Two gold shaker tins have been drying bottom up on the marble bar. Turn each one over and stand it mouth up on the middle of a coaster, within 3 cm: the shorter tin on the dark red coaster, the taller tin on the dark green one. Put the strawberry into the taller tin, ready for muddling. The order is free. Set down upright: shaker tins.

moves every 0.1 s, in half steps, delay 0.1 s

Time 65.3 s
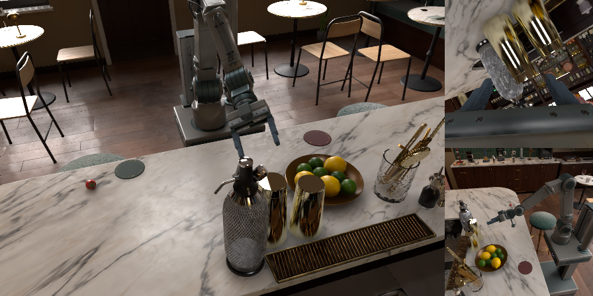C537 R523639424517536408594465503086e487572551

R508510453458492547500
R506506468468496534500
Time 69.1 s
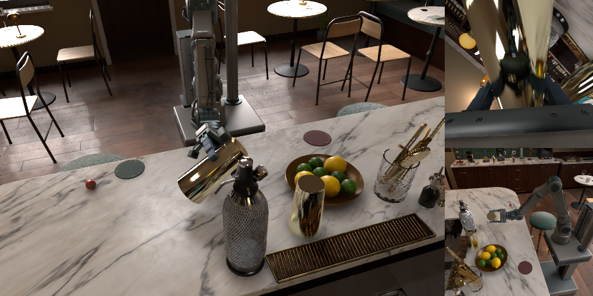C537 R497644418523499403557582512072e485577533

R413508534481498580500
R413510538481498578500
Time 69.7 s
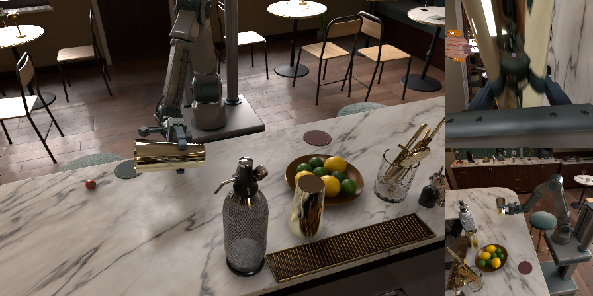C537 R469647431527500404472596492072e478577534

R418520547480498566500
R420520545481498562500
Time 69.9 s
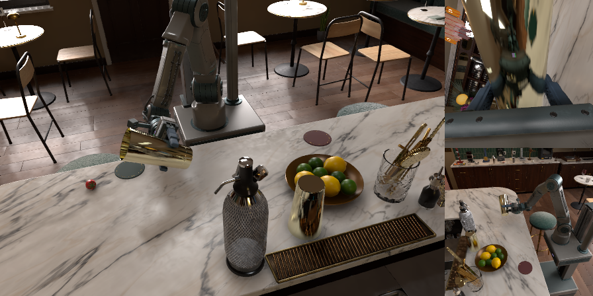C537 R460649436529500404448584484072e475578532

R422520545483496560500
R424522546483496558500
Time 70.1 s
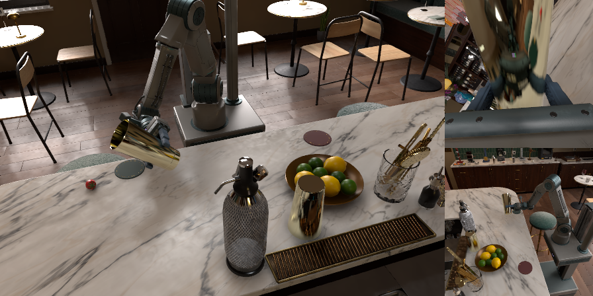C537 R451652441530500405430568478072e472579530

R426522546481498556500
R428522544482498554500
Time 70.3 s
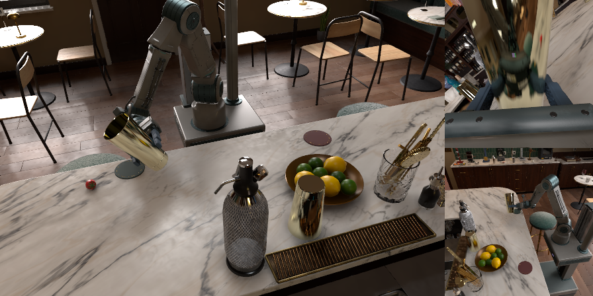C537 R445653444531500405420554474072e468581527

R428520544482496552500
R437518539484496547500
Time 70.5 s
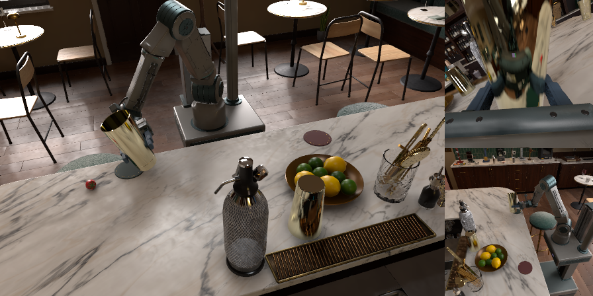C537 R435656450532500405409529469072e464584523

R452514531488498535500
R472508519491500521500
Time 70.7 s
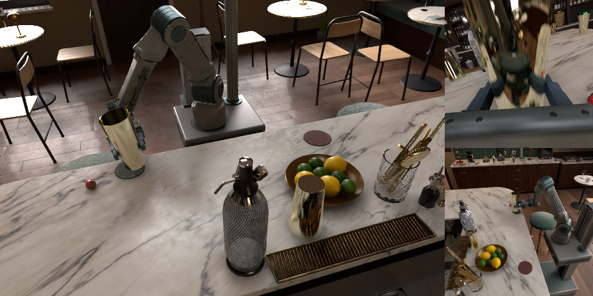C537 R428658455534500406406511466072e459587520

R487504509497500510500
hold
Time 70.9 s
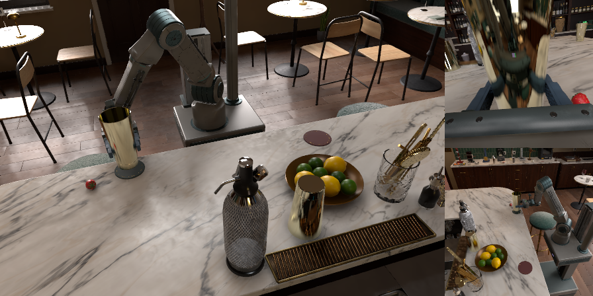C537 R424659457534500406406501466072e457588519

hold
hold
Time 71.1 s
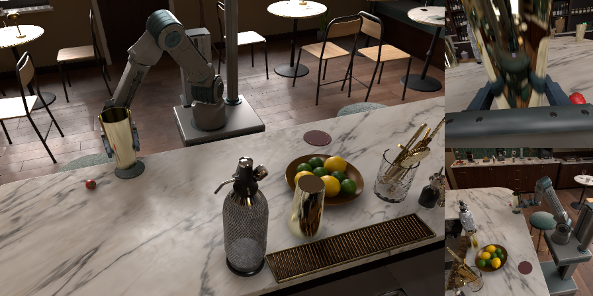C537 R424660457534500406406500466072e456589519

hold
R502508500
R502518500
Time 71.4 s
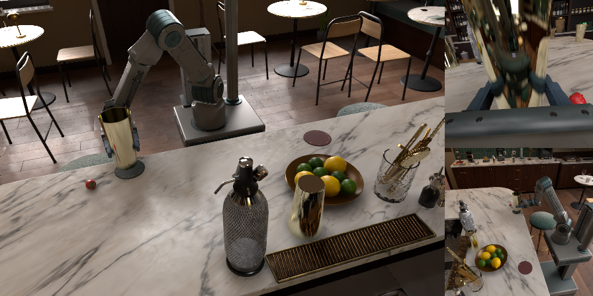C537 R424660457534500406406500466072e457589519

R502520500
R502516500
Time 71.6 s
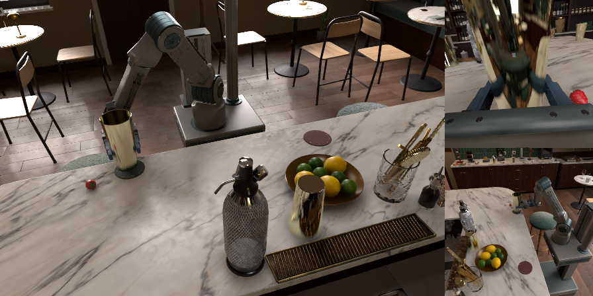C537 R424662457534500406406500466072e456590518

R502510502
R502506500500500500530
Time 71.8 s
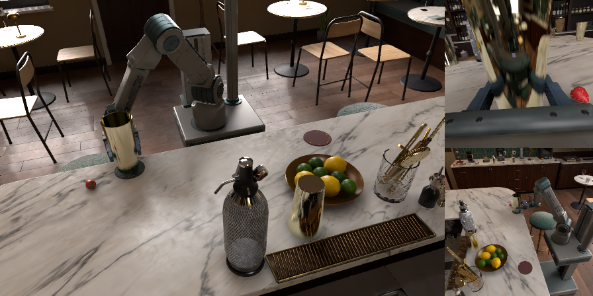C537 R425664457534500406406500466072e455591516

hold
R500502500
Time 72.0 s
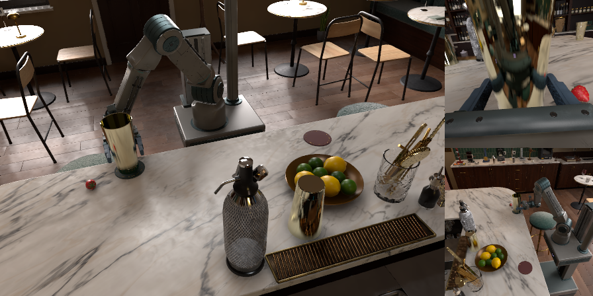C537 R425664457534500406406500466101e455591516

hold
hold
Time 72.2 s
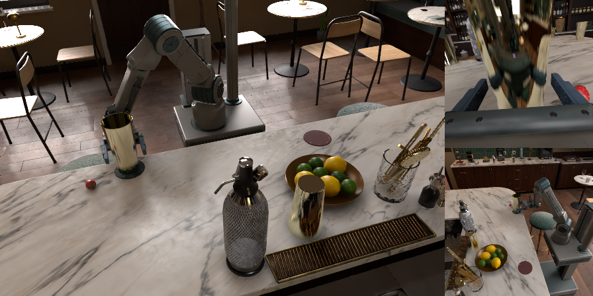C537 R425664458534500406406500466102e455591516

hold
R493492525
R482484550500500500497
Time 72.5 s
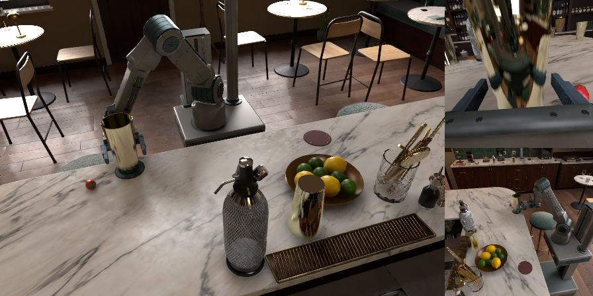C537 R425664458534500406406500466102e455592516

R468480571504500502500
R457484574511498505492e475476556
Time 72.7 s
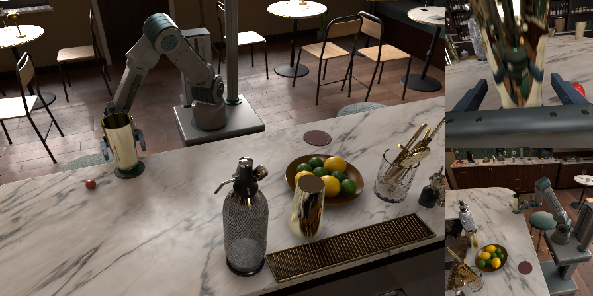C537 R423663463534500406406500466099e454590518

R445494556525496509500e482476552
R434506535537494512492
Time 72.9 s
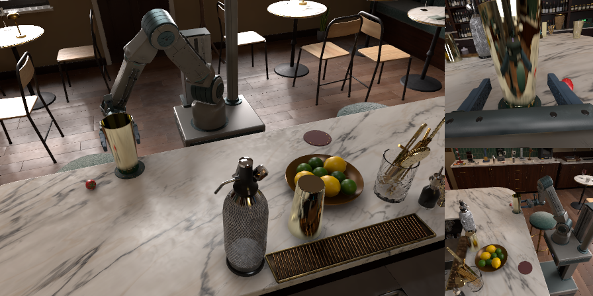C537 R418661470534504406406500466091e451588524

R433514506542494517500
R433516486542494519491
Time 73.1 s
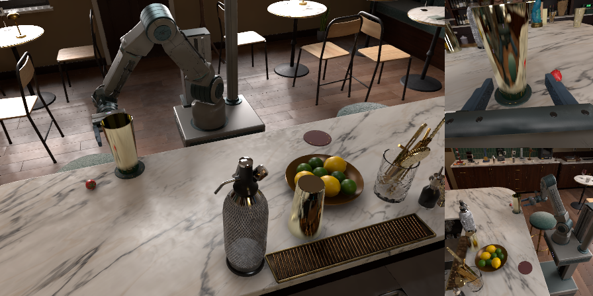C537 R413661474535514408407500464083e450586527

R439512469542494519500
R447508452542496517493
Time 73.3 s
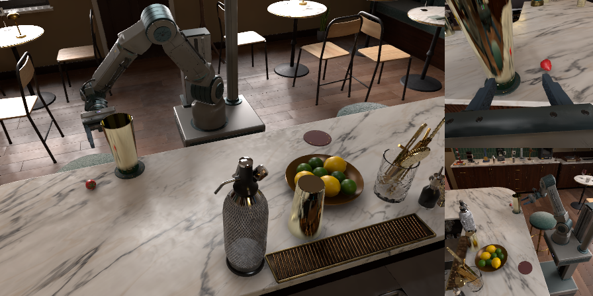C537 R404663474537535414408500461074e451587526

R465504434542496519500
R481498423540496519493
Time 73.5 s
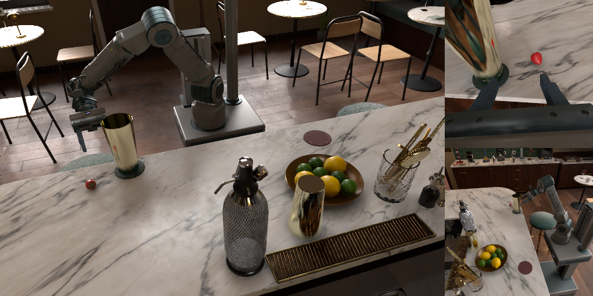C537 R398664469536550421409500459067e452588523

R493494419538496519500
R499494421534496518500
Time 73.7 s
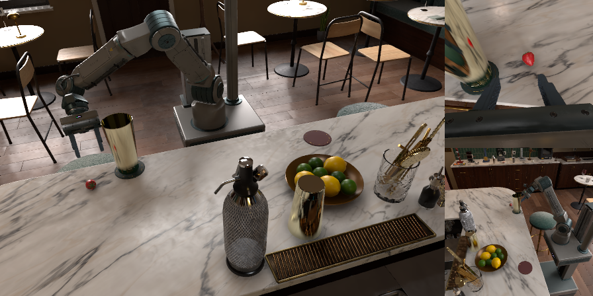C537 R396664463534561428410500457060e455590518

R503494438526496515500
R503494458517498510500
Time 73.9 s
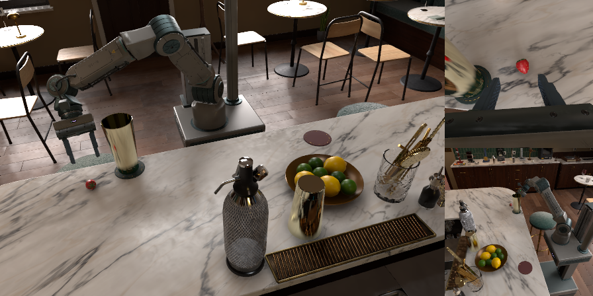C537 R395664452530575441411500455060e457592514

R502496480507500505500
R501500494502500502497
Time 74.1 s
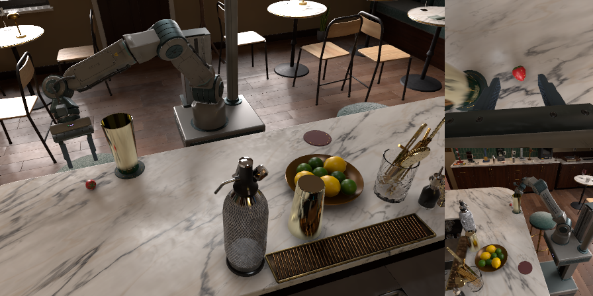C537 R396663447527580447411500454060e459594511

R500500500500500500500
hold
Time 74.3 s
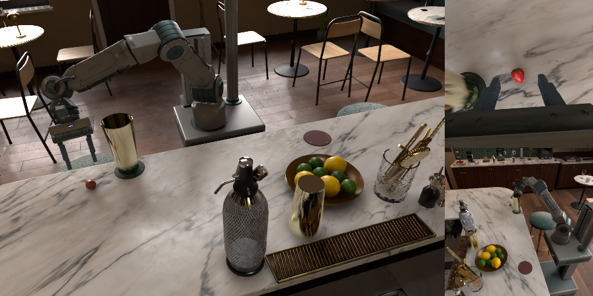C537 R396663446527581448411500454060e459594510

hold
hold
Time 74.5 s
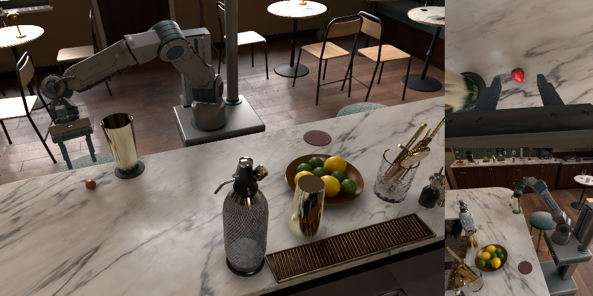C537 R396663446527581448411500454057e459594510

R507526493500500500496e504510486
R512550483500500500492e505518476
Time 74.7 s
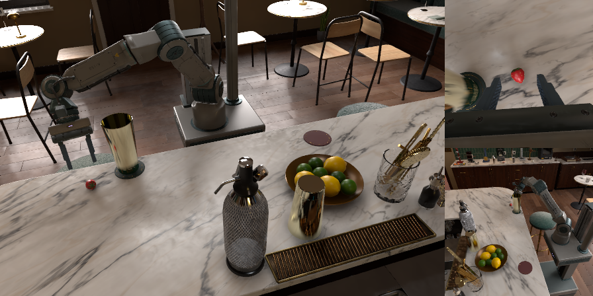C537 R396663447527581448411500454057e459594510

R515558476
R513552477
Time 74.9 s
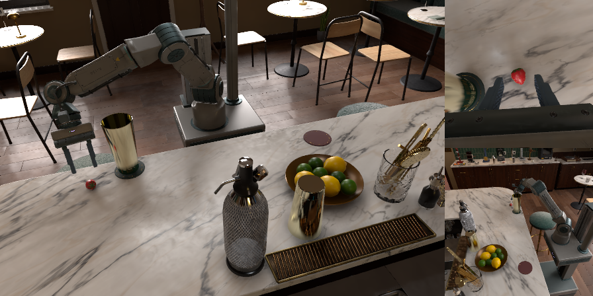C537 R397668445527581448411500454049e460596508

R512542481
R508530483
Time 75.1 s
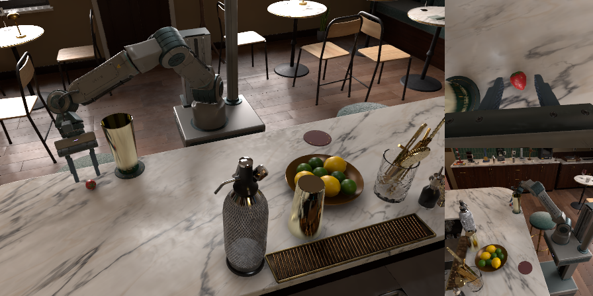C537 R398674442527581448411500454049e460598505

R505516491
R502506496500500500497
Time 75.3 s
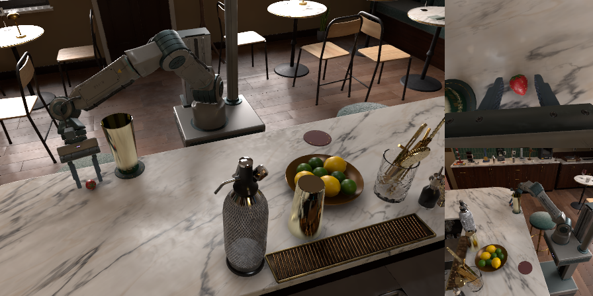C537 R399678441527581448411500454049e460600504

R500500500
hold
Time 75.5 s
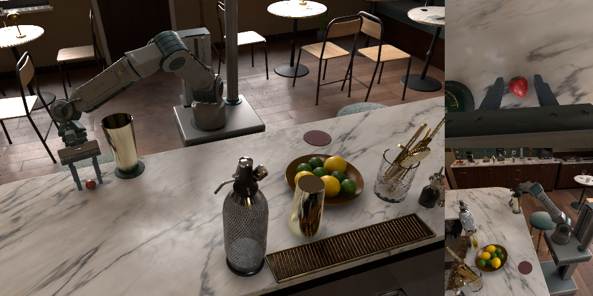C537 R400679440527581448411500454046e460600504

hold
hold
R502500500500500500497
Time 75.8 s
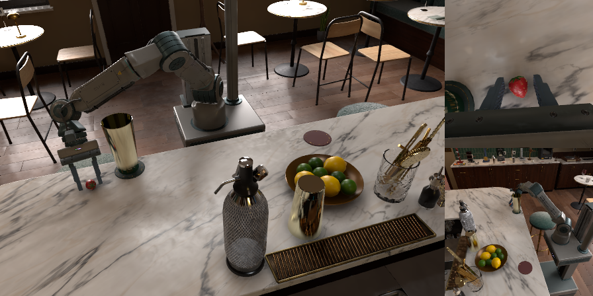C537 R400679440527581448411500454046e460600504

hold
R500498500500500500497
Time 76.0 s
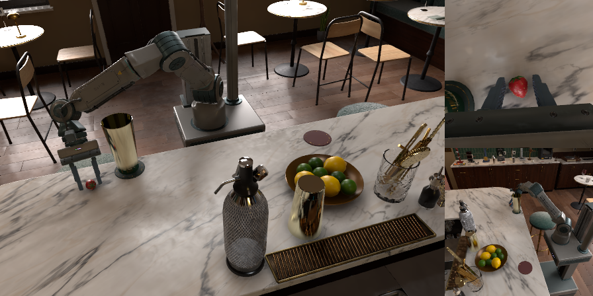C537 R400679440527581448411500454043e460600504

hold
R500500502500500500497
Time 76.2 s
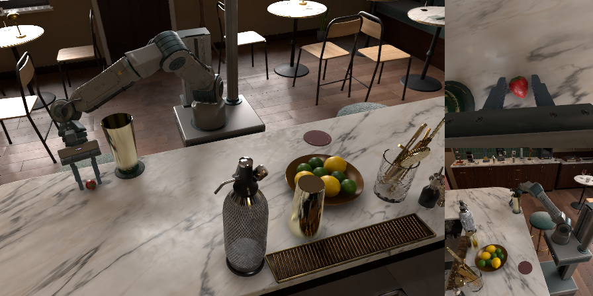C537 R400678440527581448411500454040e460600504

hold
R500500500500500500497
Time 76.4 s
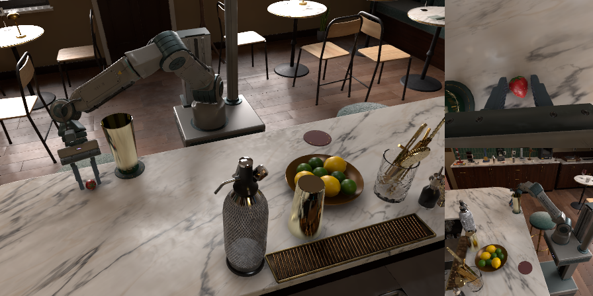C537 R400678440527581448411500454037e460600504

hold
R500500500500500500497
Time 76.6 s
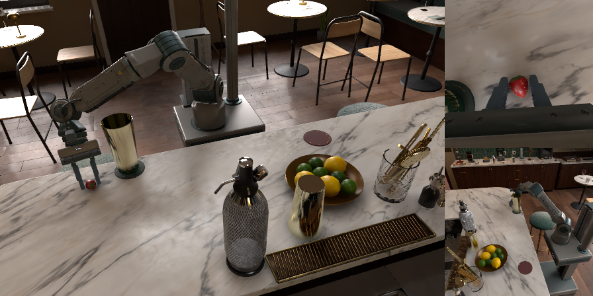C537 R400678440527581448411500454034e460600504

hold
R500500500500500500497
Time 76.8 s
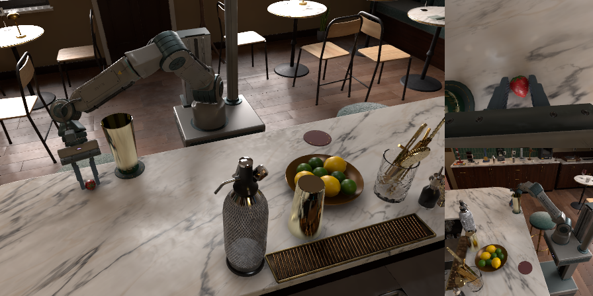C537 R400678440527581448411500454031e460600504

hold
hold
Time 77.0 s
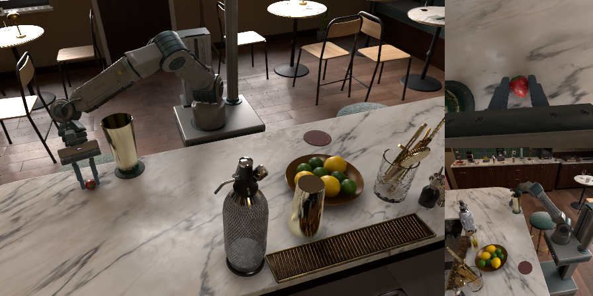C537 R400678440527581448411500454030e460600504

hold
R500486500
R496462502
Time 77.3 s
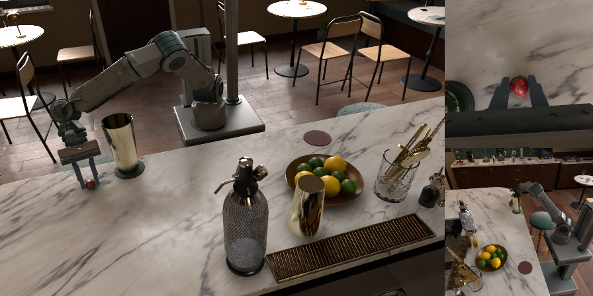C537 R400678440527581448411500454029e460600504

R486436500502506502497
R468418494506512503496
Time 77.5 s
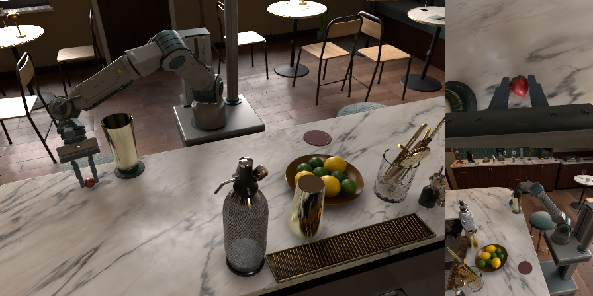C537 R399675440527581448411500454029e460599505

R465410490512518503509
R471412491515526506497
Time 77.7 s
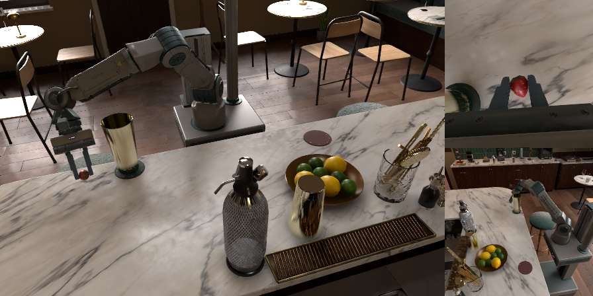C537 R397669440525582448410500457028e460598506

R495412495515534506496
R521414507515536506500
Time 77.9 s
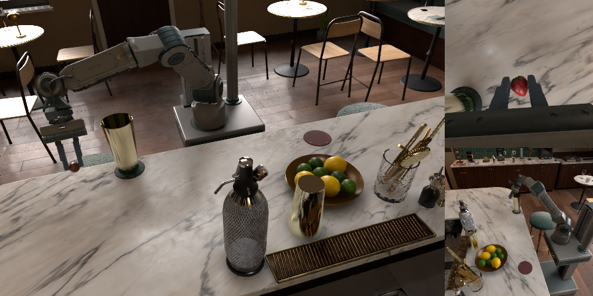C537 R392657439518586452406500466027e461597506

R541418515516536504509e567474516
R550422520516536502500
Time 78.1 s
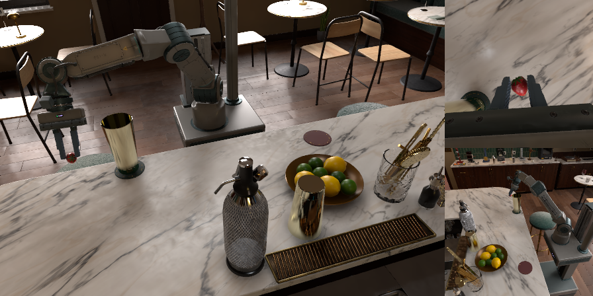C537 R394647439509589455402500480026e466594508

R556428525516536500497
R559434531518536500509
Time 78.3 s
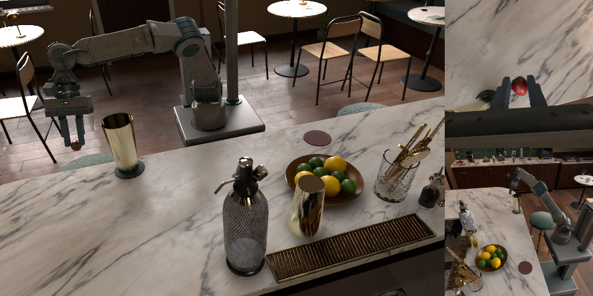C537 R400639441503591460400500493026e474591510

R560446541520536498500
R561460547523536497500
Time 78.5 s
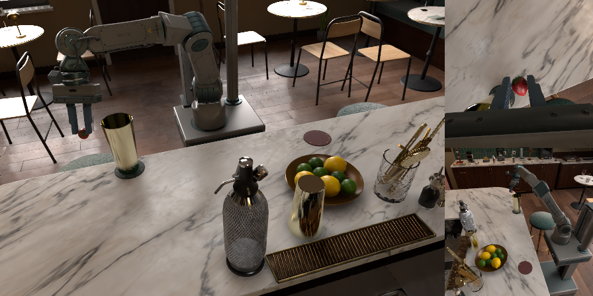C537 R406631444497594466400500506026e480589513

R558476557523536493500
R553494565523532491500
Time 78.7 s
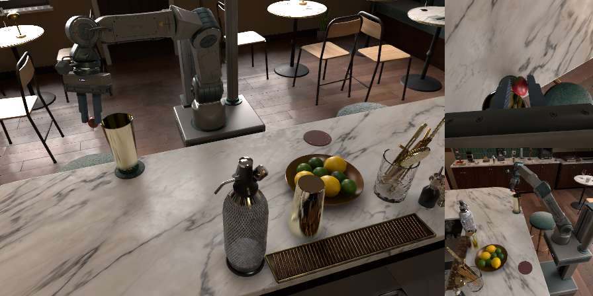C537 R412627449494596474402499520026e486587515

R545504560521526492500
R533508544517518494500
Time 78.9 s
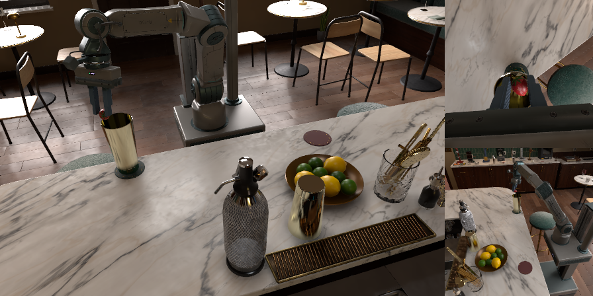C537 R418625456494598483405500532026e491586517

R519508526513510495500
R507504511506504497500
